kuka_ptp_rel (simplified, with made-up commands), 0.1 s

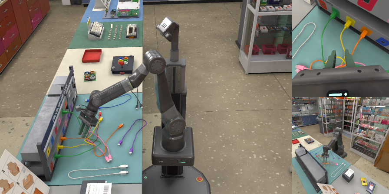R joints 68 22 88 21 40 -37, 249 -507 95, 40 -39 -83, -70 -72 0, 25. Torso joints 315. Base. Camera 1596 -13 1228, -83 -8 -54, -8 100 -3

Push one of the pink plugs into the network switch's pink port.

PTP_REL {A1 1.26, A2 -0.32, A3 0.55, A4 4.94, A5 3.45, A6 -10.03}
